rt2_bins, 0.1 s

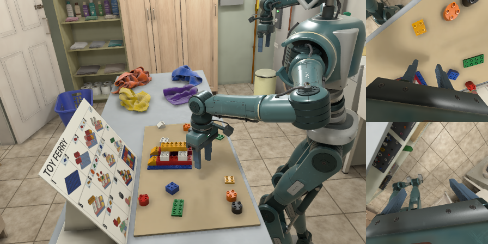R 346 -333 249, 0 0 -100, 0 -100 0, 110. L 270 502 81, 1 -1 -100, 14 99 -1, 45. Base. Camera -108 1189 644, 48 -74 -47, -85 -52 -5

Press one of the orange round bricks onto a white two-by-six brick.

0 128 128 128 128 128 128 0 116 132 125 128 128 115 152 128 128 128
